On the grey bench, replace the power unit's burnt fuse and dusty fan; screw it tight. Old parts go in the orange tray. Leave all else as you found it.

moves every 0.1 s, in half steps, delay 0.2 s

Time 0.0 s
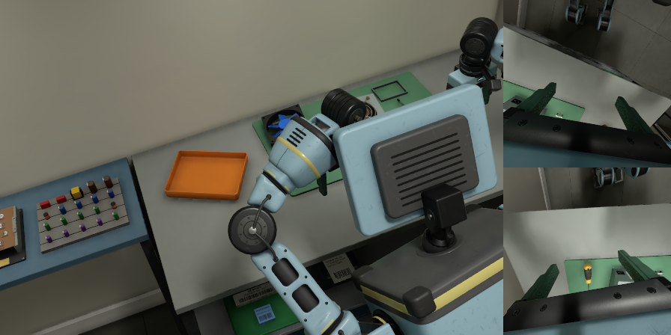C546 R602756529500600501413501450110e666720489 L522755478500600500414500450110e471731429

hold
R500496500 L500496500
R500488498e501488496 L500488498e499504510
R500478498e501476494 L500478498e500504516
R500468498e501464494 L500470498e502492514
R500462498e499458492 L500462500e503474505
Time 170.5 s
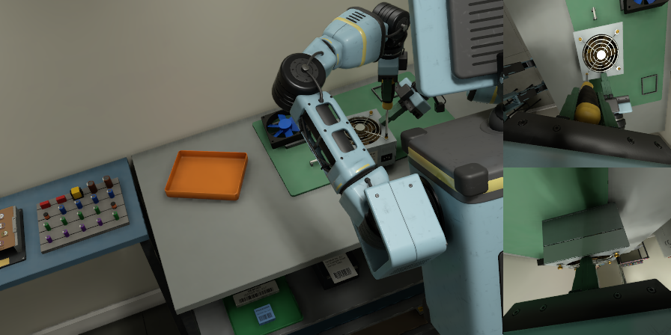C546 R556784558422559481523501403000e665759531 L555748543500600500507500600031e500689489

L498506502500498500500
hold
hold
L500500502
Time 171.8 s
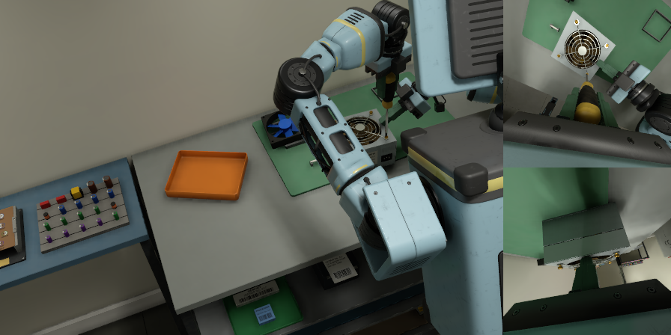C546 R556784558421559481523501403000e665759531 L555747544500600500592500538031e500694491

L504502503500616500500
L504500501500618500500
L504500499500618500500
L502502498500618500500e498510502
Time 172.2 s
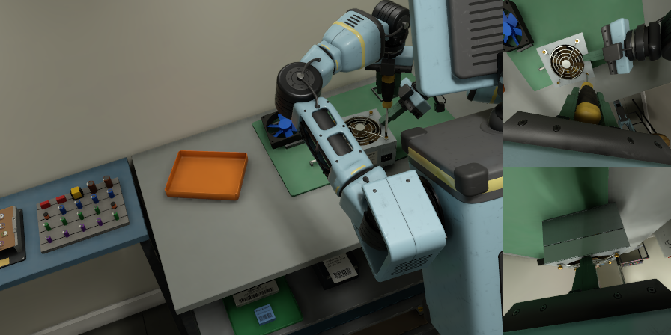C546 R556784558422559481523501403000e665759531 L556747544500600500588501453031e500699493

L502500498500616500500
L502500498500616500500
L500502498500618500500
L498500498500618500500
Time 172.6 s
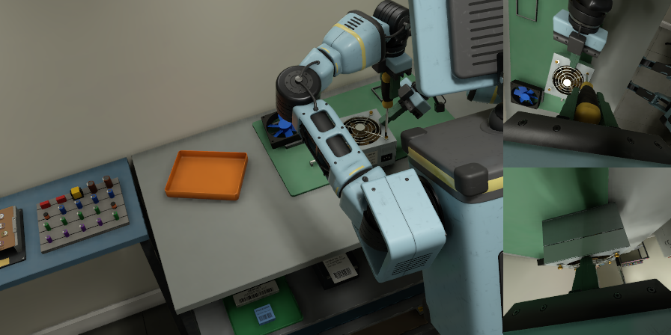C546 R556784558422559481523501403000e665759531 L557747544500600500520500402031e500701494

L498500498500616500500
L498500498500618500500e496508499
L498500498500618500500
L496500497500618500500
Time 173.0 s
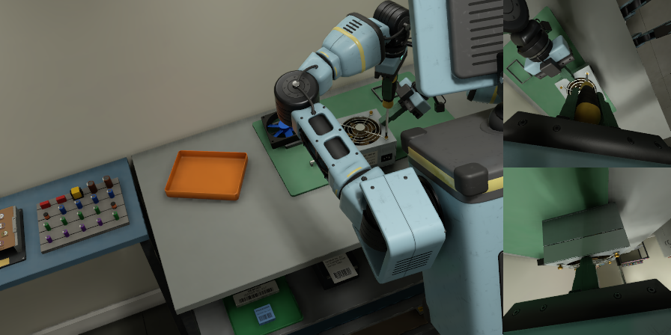C546 R556784558422559481523501403000e665759531 L557747543500600500445500416031e499704494

L496502499500616500500
L496500501500608500500
L496506501500570500500
L498510502500518500500
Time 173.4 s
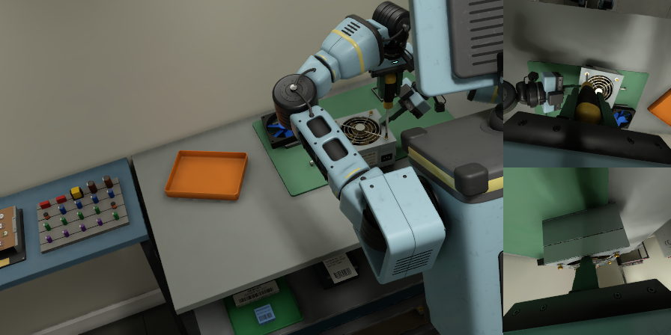C546 R556784558422559481523501403000e665759531 L556747542500600500400500499031e498707494

L502508502500454500500e498494498
L504506503500406500500e502484498
L503506505500384500500
L503506505500382500500
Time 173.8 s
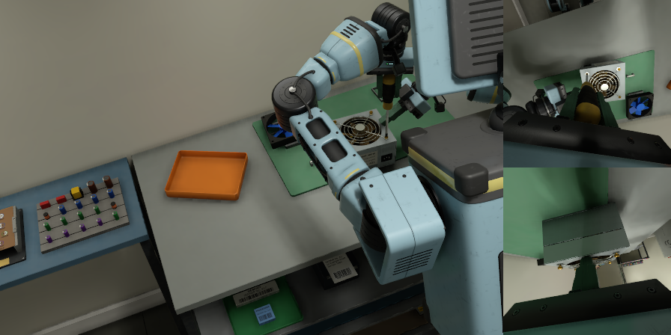C546 R556784558422559481523501403000e665759531 L556748542500600500400500505031e498707494

L501506506500380500500
L501506506500380500500
L501506508500380500500
L499506508500380500500
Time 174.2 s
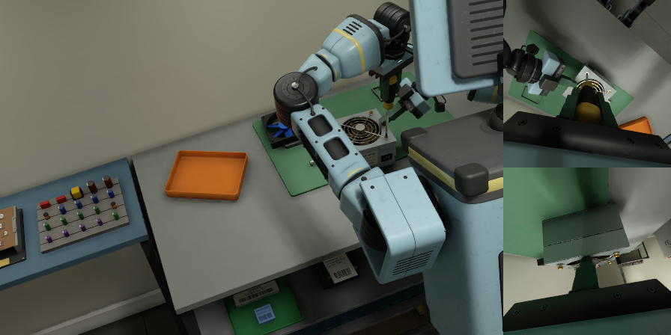C546 R556784558421559481523501403000e665759531 L557748543500600500431500428031e499705494

L499506508500380500500e501486496
L497506506500380500500e501484496
L497506506500380500500
L497506506500380500500
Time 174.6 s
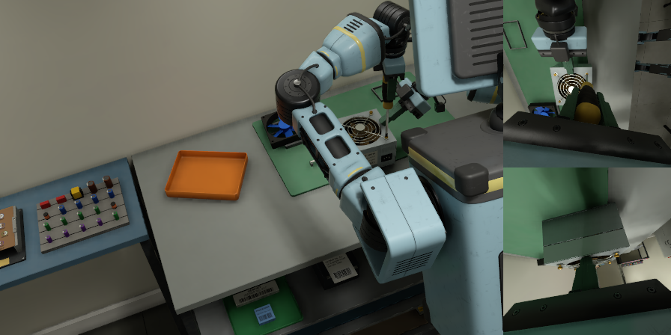C546 R556784558422559481523501403000e665759531 L557748544500600500513500401031e499702494

L495506505500380500500
L495506503500380500500e503480496
L495506503500380500500
L496506501500380500500
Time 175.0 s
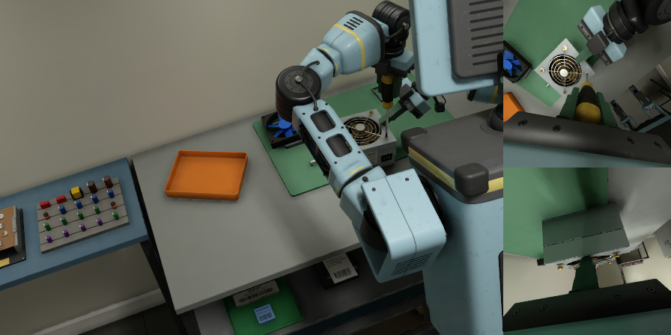C546 R556784558421559481523501403000e665759531 L556748544500600500590500457031e499698493

L496506501500380500500
L496506501498382500500
L496506499498380500500e505478495
L498506498500380500500
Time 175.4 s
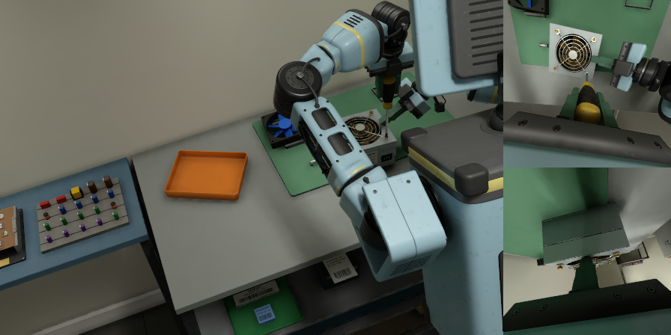C546 R556784558421559481523501403000e665759531 L555748544500600500595500532031e499696492

L498506498500380502500
L498506498498388500500
L498506500498428500500
hold
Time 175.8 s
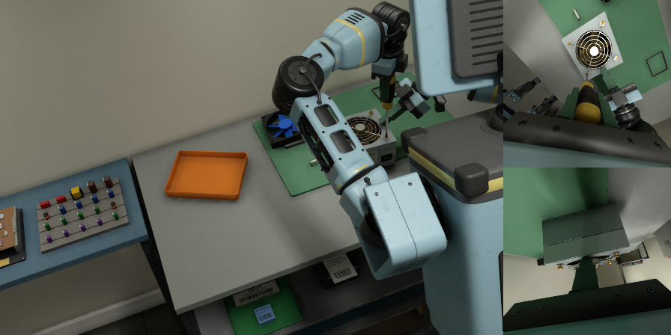C546 R556784558422559481523501403000e665759531 L555748543500600500525500597031e500690490

hold
hold
L500500502
L500496502500506502500
L499496504500548500500
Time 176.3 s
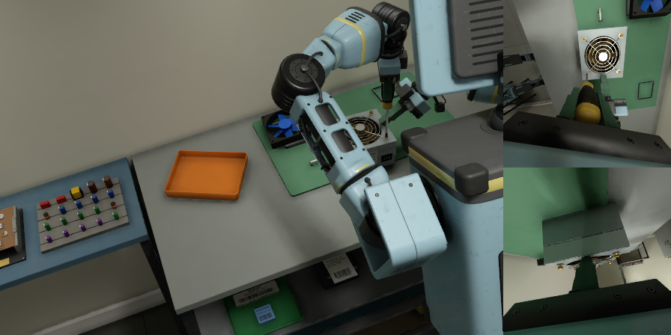C546 R556784558421559481523501403000e665759531 L555748543500600500505500600031e500690489

L499498504500592500500
L499500504500612500500
L501500506502618500500e501512506
L503500507502618500500
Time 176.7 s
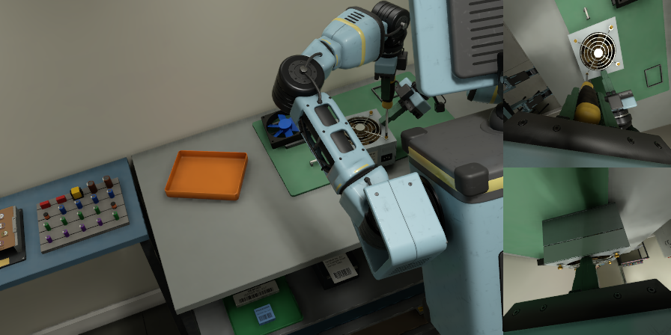C546 R556784558422559481523501403000e665759531 L555747543500600500539500592031e500691490

L503500505502616500500
L504500503500616500500
L502500502500618500500
L504502503500618500500
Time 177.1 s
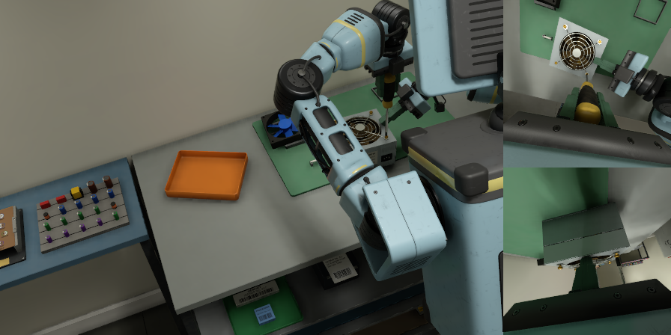C546 R556784558422559481523501403000e665759531 L556747544500600500596500528031e500695492

L504500501500618500500
L504500501500618500500e501510504
L502500500500618500500
L502500498500618500500
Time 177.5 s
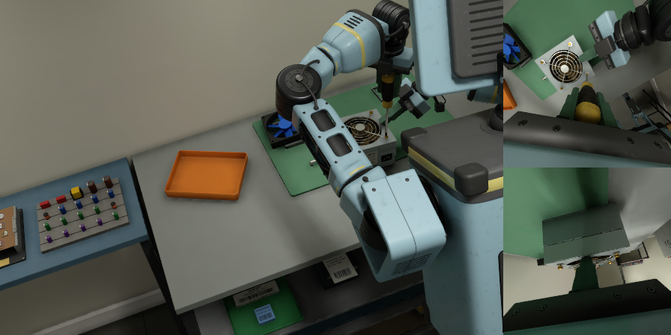C546 R556784558421559481523501403000e665759531 L556747544500600500576500435031e500700493

L502502498502618500500
L500502498500618500500
L498500498500616500500e496508499
L498500498502618500500
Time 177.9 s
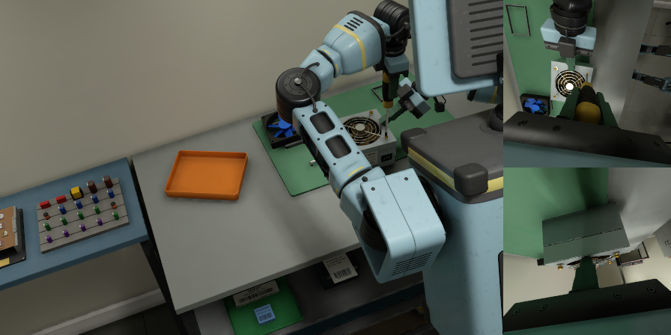C546 R556784558421559481523501403000e665760531 L557747544500600500508500400031e499702494

L498500498502618500500
L496502497500618500500
L496502499500618500500
L496502501500618500500
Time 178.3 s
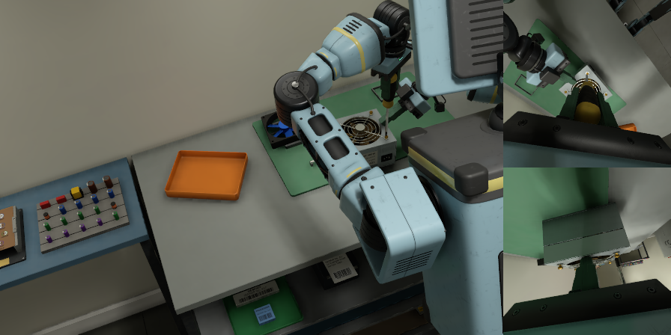C546 R556784558422559481523501403000e665759531 L557747543500600501421500439031e498705494

L496502501500608500500e498504500
L498506500500568500500
L500510502502516500500
L502510502500456500500
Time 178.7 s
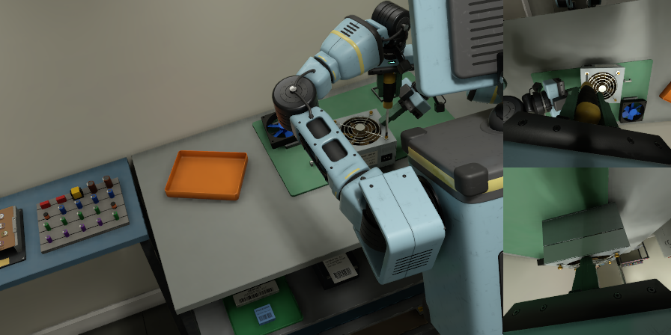C546 R556784558422559481523501403000e665759531 L556747542500600500400500509031e498707494

L503506505500408500500
L503506505500388500500
L503506507500382500500
L501508506500382500500
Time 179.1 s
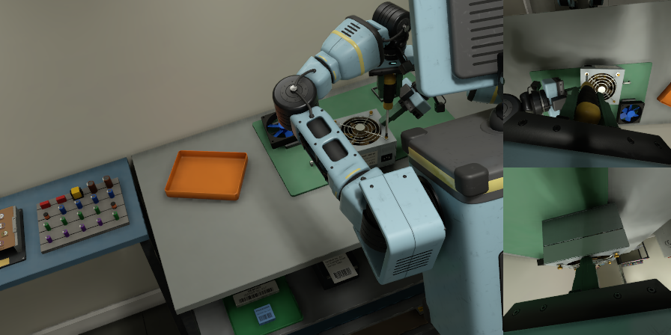C546 R556784558422559481523501403000e665759531 L557747542500600500403499475031e499706494

L501508506500384500500e502486498
L499508508500382500500
L499508508500382500500
L499508508500382500500
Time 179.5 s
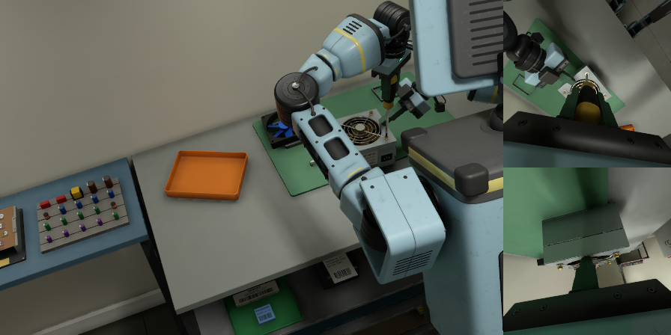C546 R556784558422559481523501403000e665759531 L557747543500600500456500410031e499704494

L497508506500382502500
L497508506500382502500
L495508505500380502500
L495508505500382500500e501484496
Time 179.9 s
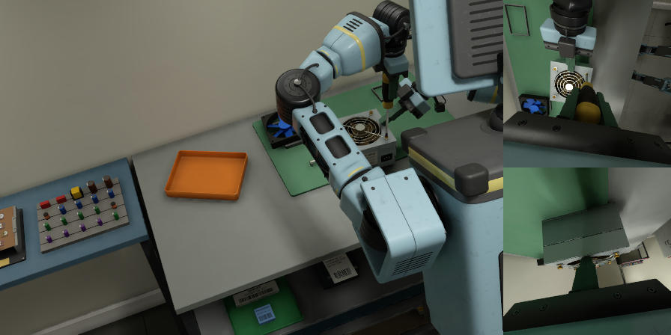C546 R556784558421559481523501403000e665759531 L557747544500600500530500405031e499702494

L493508503500382500500e499480494
L493508503500382500500
L496508501498382502500
L496508501498382502500
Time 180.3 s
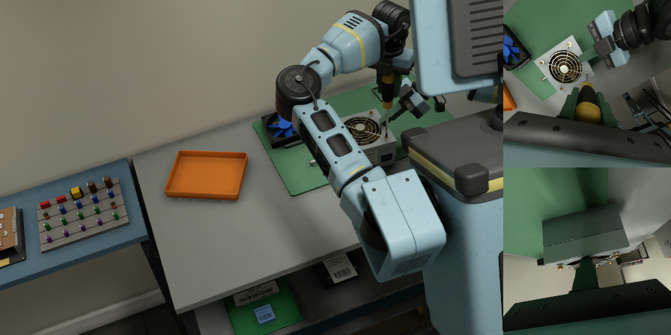C546 R556784558422559481523501403000e665759531 L556747544500600500596500472031e499698492

L496508499498384500500
L496508499500382500500
L496508497498382500500e499478490
L498508498498382500500
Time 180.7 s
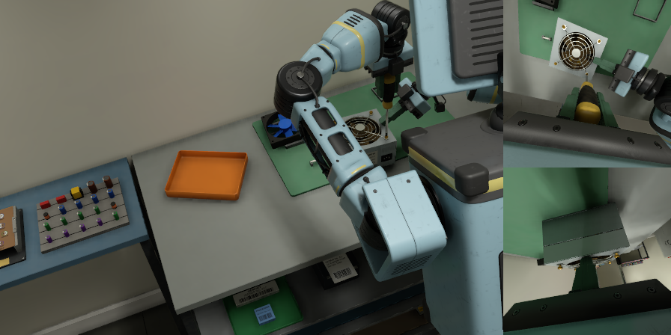C546 R556784558422559481523501403000e665759531 L555747544500600500583500555031e499695491

L500508498498382500500
L500508498498382500500
L500508498498390500500
L502508498500430500500
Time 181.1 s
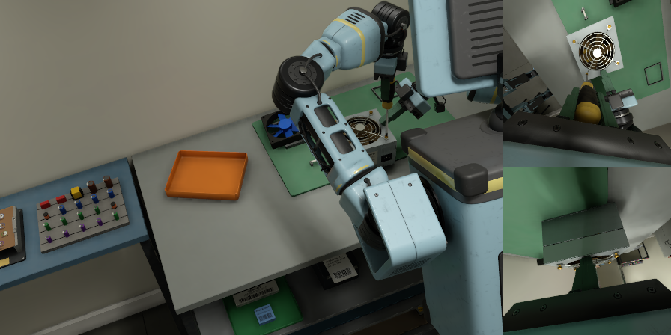C546 R556784558421559481523501403000e665760531 L555747543500600500511500599031e500690490

L502508500500474500500
hold
hold
L500502502
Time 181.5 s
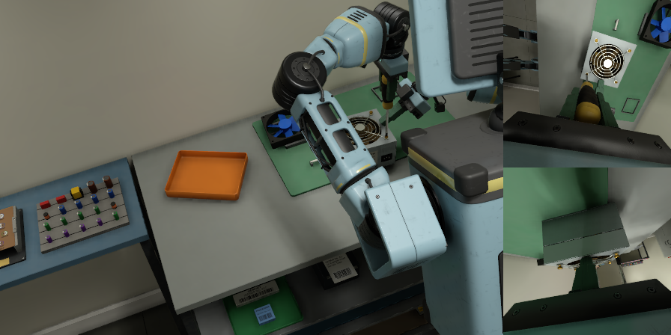C546 R556784558422559481523501403000e665760531 L555747543499600500470499596031e501688489

L500496502500506498500
L497496504500544500500
L499496506500586500500
L499500506500606500500
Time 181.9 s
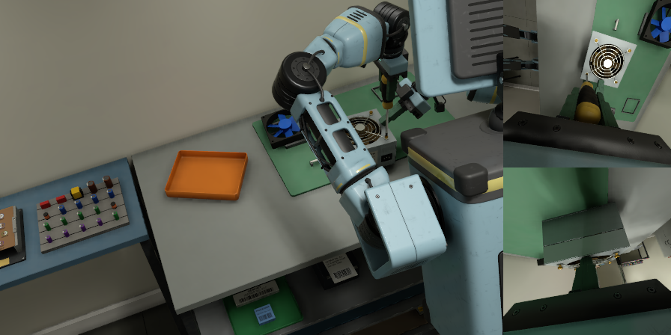C546 R556784558421559481523501403000e665760531 L555747543500600500472500596031e500688489

L499500504500610500500e493516503
L499500506500610500500
L501500506500608500500
L503502505500608500500
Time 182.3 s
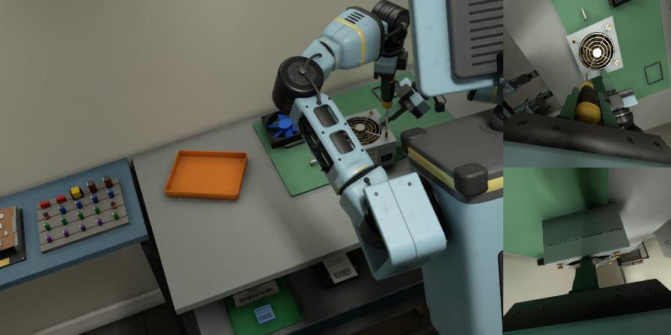C546 R556784558422559481523501403000e665759531 L555747544500600500543500590031e500692490

L504500503500608500500
L503500505502610500500
L502502502500610500500e499512504
L504500503500610500500
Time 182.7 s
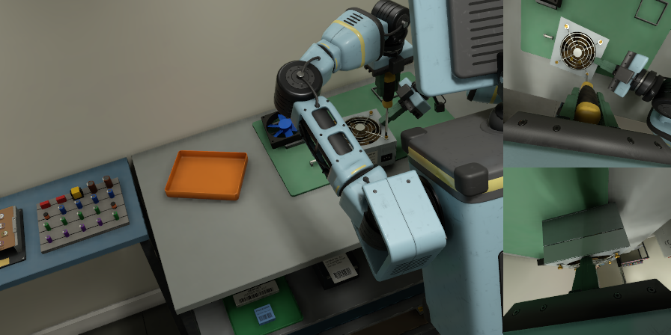C546 R556784558422559481523501403000e665759531 L555746544500600500598500521031e499697492

L504500501500610500500
L504502501500610500500
L502502500500610500500
L502500498500608500500e500508502
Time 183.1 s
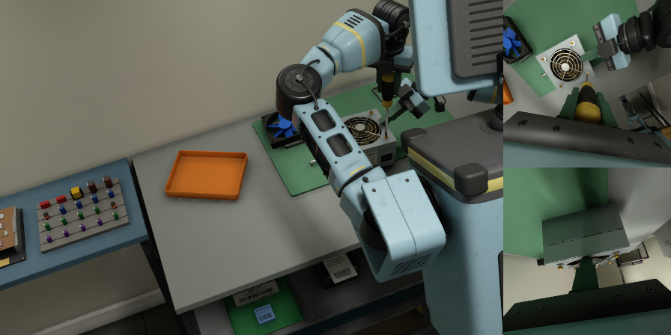C546 R556784558421559481523501403000e665760531 L556746544500600500581501442031e500700493

L502502498500602500500
L500506500500564500500
L500512500498516500500
L498512502498458500500
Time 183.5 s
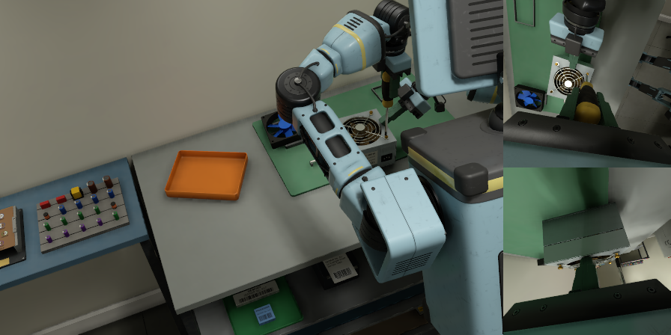C546 R556784558422559481523501403000e665759531 L557746544500600501519501402031e500702494

L497512504498412498500
L495512505498392498500
L497512506498388500500
L497512504498388500500e501486496
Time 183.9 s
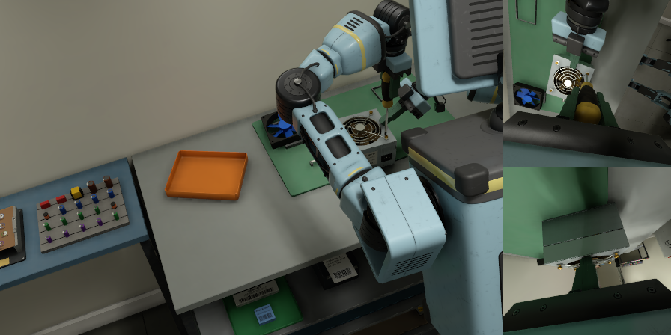C546 R556784558422559481523501403000e665759531 L556746544500600501554501416031e499701493

L497512504500388500500e497486493
L496512501500388498500e495486493
L496512501498386498500
L494508501498388500500
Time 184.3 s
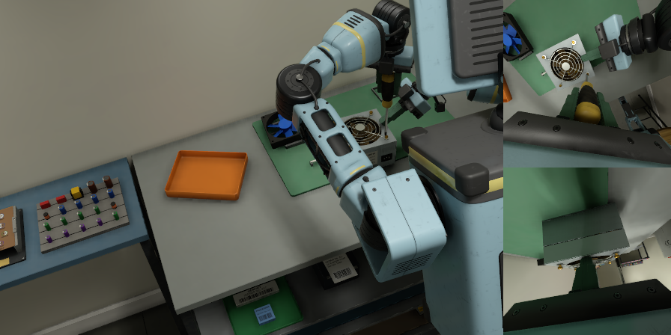C546 R556784558421559481523501403000e665760531 L556746544499600500599501483031e500698493

L494506499498390502500
L496506497498388502500
L496506497498388500500
L496506497498388500500
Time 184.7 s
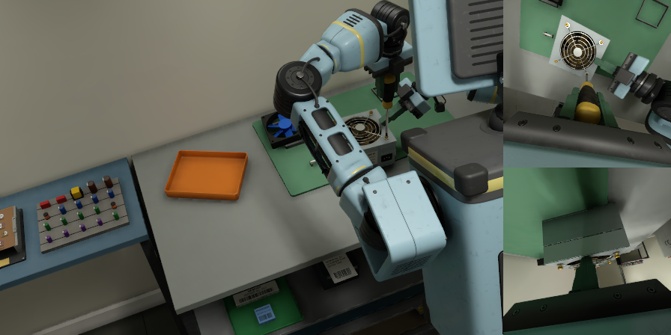C546 R556784558421559481523501403000e665760531 L555747544500600500585500552031e499695492

L498506498498388500500
L500506498498390500500e509476495
L500506498498396500500
L500506498500434500500
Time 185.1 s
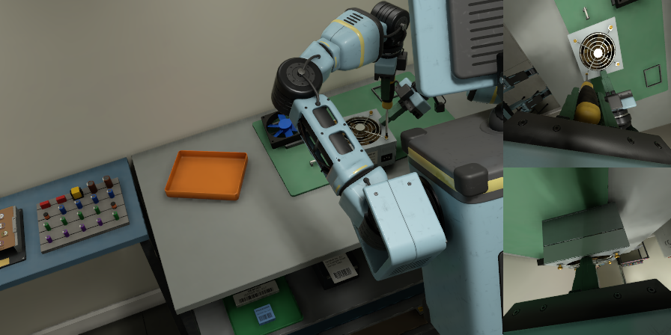C546 R556784558422559481523501403000e665759531 L555747543500600500519500598031e499692490

hold
L500506502498496500500
hold
hold
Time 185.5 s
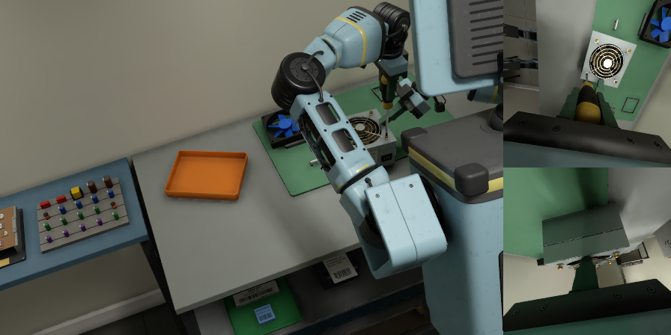C546 R556784558422559481523501403000e665759531 L555747543500600501470499596031e500688489

R512486502 L500490502
R523456505497502495500 L500476502
R527420510481514493500e524454518 L500464500
R527414508460528486500 L502466498
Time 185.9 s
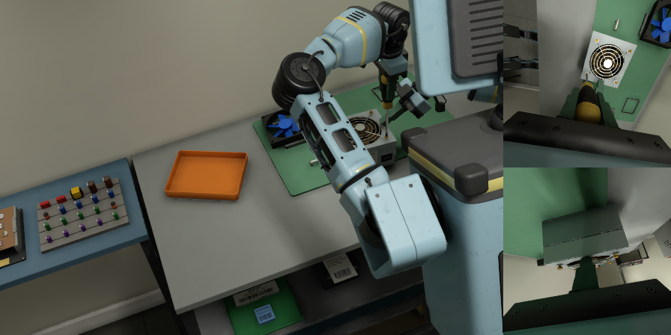C546 R557782558422560481523500403000e667757532 L555746543500600500470500595031e501688489

R519432507438544479500 L500480500
R509452505423558473540 L500494502502504500500
R505466507415564470540 L497502504503530496500
R505464507415566470540e494460511 L495502507505560493500
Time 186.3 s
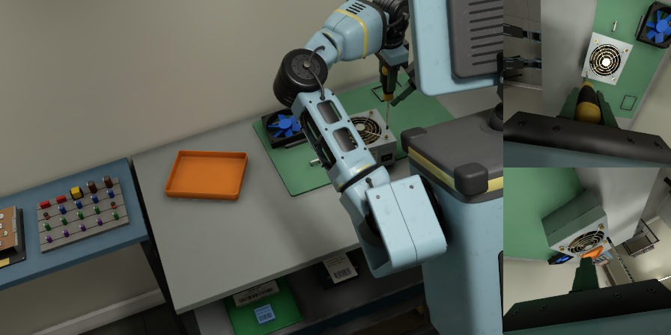C546 R562766559424562479496464407000e669747535 L555740543500600500470500596031e501686488

R503466505418566468540e494458511 L494502511510580489500
R503464505418568466540e492460511 L494502511512592490500
R503468505418568466540e490460511 L496506512515596492500
R505464507418568464527e489460508 L496504512517596492500
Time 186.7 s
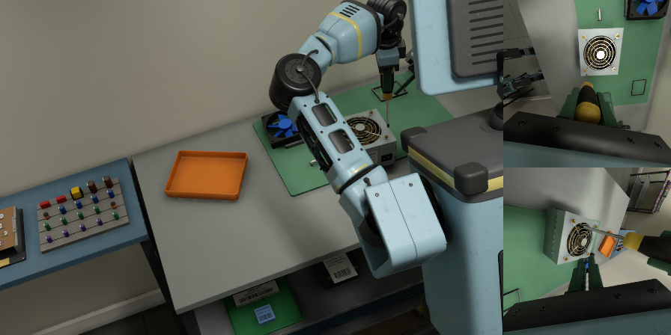C546 R563759561427564476453427450013e668741537 L554740545505600503509496600031e498689488

R505464505420570464500e489462507 L496504512519596493500
R503464505420572462500e491460505 L496506512523596495500
R505464505423570461500e489458505 L499504510525594495500
R505466505426568463500e489460505 L499506510527594498500
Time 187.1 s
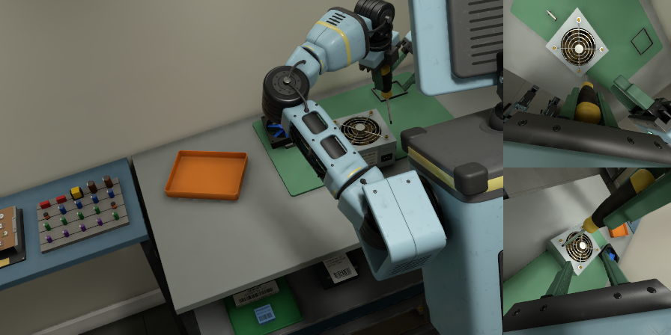C546 R564751562431566472428436528055e666732539 L553742547515599507572484568031e492696488

R503470505436562467500 L499506510531594498500
R503478505449548473500 L499506510533594499500
R502488502472526484500 L499506508534592501500
R500496500491510495500 L499506508536592501500
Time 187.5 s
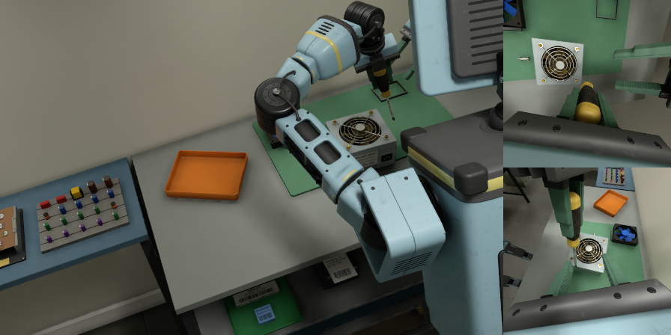C546 R565744563434568469446486583055e664724540 L553743549525596513597475501031e488703487

R500500500 L499506508538590503500e483526492
L499508506540588504500e483526492
L499508506544588504500e483530492
L499510508546588506500e485532492
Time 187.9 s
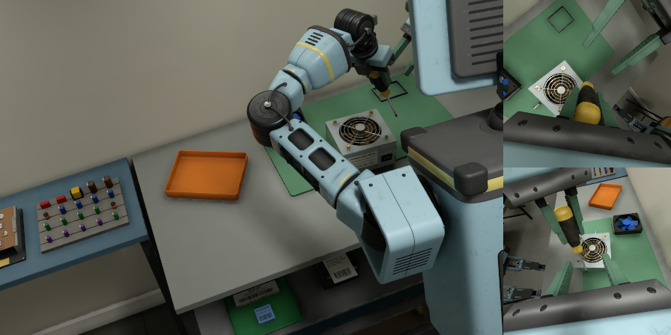C546 R565742563435569468457501590055e664722540 L553744551536592518567488427031e483711485

L497508508548586507500e485530490
L497512506550584507500e485532490
L497512506553584510500e486532488
L497512506555582512500
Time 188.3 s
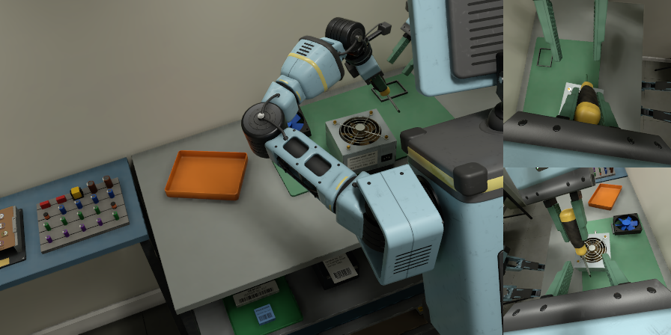C546 R565742563435569468457500590055e664722540 L553746553544587522517516403031e481716483

L497512508555580512500
L497516508555576512500
L497512508551568511500
L497510506545556510500
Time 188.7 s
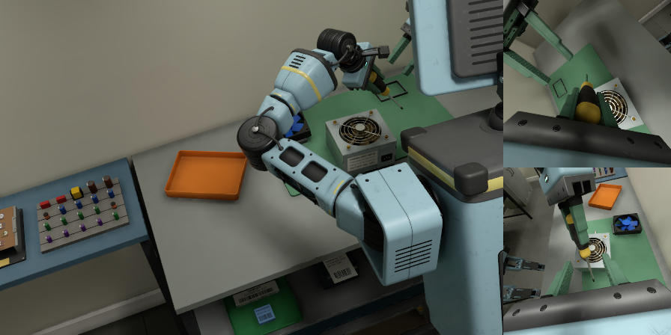C546 R565742563435569468457500590055e664722540 L552749554552581526457551425031e478723481

L499506504525530506500
L500502500510510501500
hold
hold
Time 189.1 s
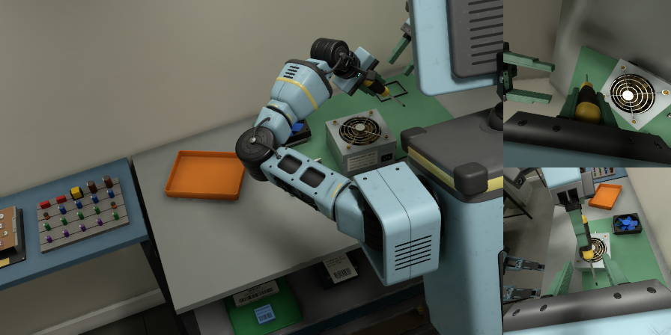C546 R565742563435569468457500590055e664722540 L552751555558577528431564465031e477729479

hold
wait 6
R485516492502498500500
R472530484
R466536481502498500500
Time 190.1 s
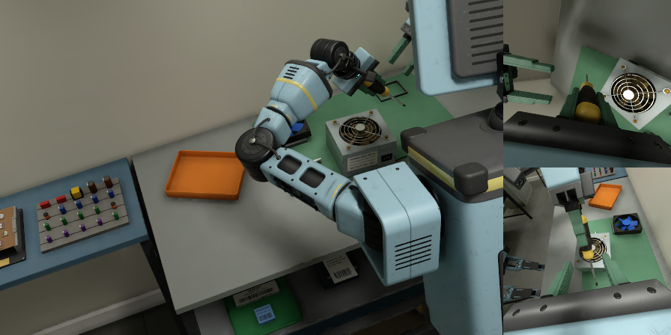C546 R565742563435569468457500590055e664722540 L552751555558577529431564466031e476729479

R468534485 L500498500
R470530486
R473526488
R477526489
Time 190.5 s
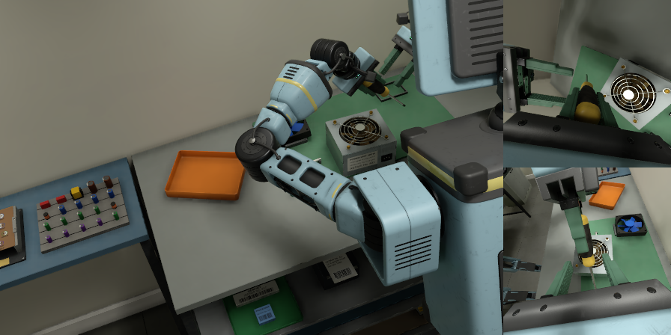C546 R559749560435569468455499589055e660725540 L552751555558577529431564466031e476729479

R479524489
R487514492
R496504497
hold
